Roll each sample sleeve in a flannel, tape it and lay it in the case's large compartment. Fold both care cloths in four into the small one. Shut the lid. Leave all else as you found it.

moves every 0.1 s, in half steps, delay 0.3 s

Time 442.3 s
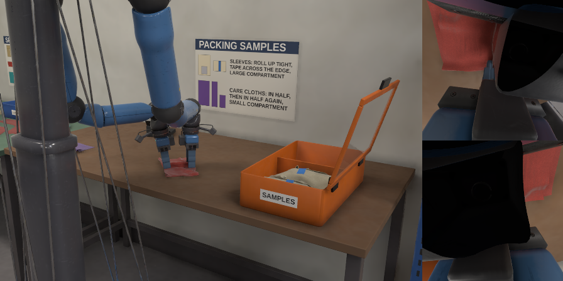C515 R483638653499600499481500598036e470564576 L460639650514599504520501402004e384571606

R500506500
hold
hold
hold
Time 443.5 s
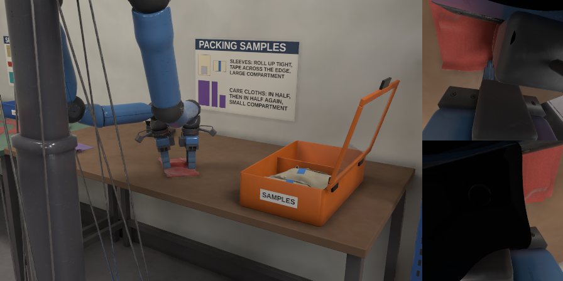C515 R483639653500600500481500598029e470564577 L460639650514599504520501402004e384571607

hold
hold
R500504498500500500493
hold
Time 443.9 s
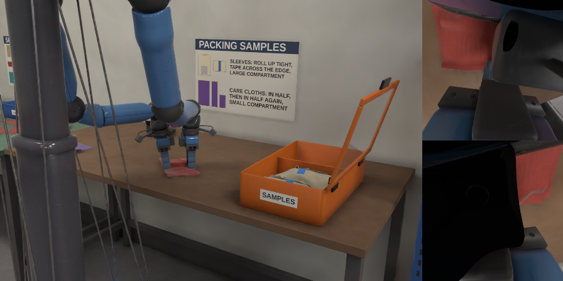C515 R483639653500600499481501598023e470564577 L460639650514599504520501402004e384571607

hold
hold
R500504498500500502494
hold
hold
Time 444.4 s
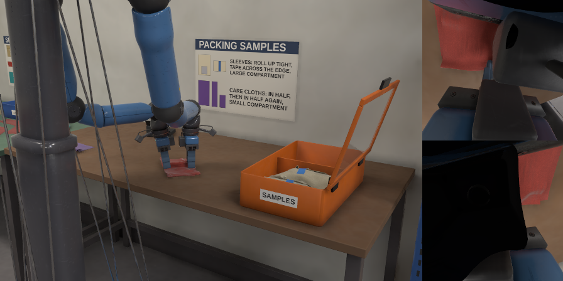C515 R483639653500600499481501598017e470564577 L460639650514599504520501402004e384571607

hold
R500504500498500500496
hold
R500504498500500500500
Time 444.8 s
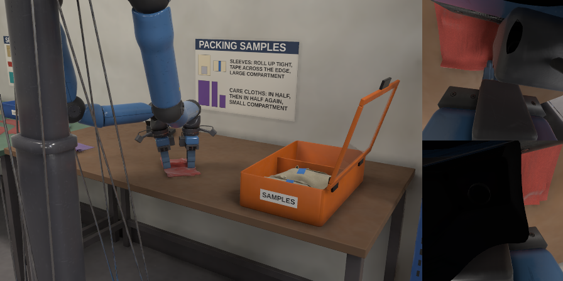C515 R483639653499600500481500598011e470564577 L460639650514599504520501402004e384571607

R500504498500500500503
R500504498500500500495
hold
hold
